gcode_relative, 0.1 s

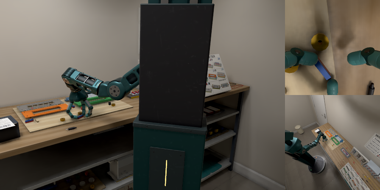R 211 499 18, -5 -17 -98, -96 -26 9, 51, tips 0 -34 138, 29 17 139, -29 17 139. Base. Camera -853 -66 503, 93 21 -29, 22 -97 2

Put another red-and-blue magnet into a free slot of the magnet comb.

G91 G1 X0.0 Y0.0 Z0.0 A0.0 B0.0 C0.0 S44.6
M100 (thumb) 0.0 -7.3 1.5
M100 (index) 5.5 3.7 2.4
M100 (middle) -5.5 3.7 2.4
